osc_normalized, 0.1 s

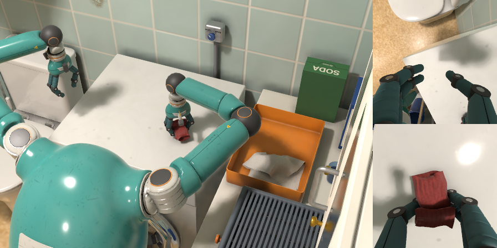R 490 -95 867, 0 0 -100, -57 82 0, 15, tips 0 -18 146, 12 13 147, -12 15 147. L 426 319 1005, 1 0 -100, 93 -38 1, 43, tips 0 30 146, 12 -30 146, -12 -29 147. Base. Camera -610 -613 2181, 63 28 -72, 38 -93 -3

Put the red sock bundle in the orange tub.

[0.000, 0.000, 0.000, 0.000, 0.000, 0.000, 1.00, 0.000, 0.011, 0.002, 0.000, -0.021, 0.001, 0.000, -0.020, 0.002, 0.000, 0.000, 0.000, 0.000, 0.000, 0.000, 0.32, 0.000, 0.000, 0.000, 0.000, 0.000, 0.000, 0.000, 0.000, 0.000, 0.000, 0.000, 0.000]
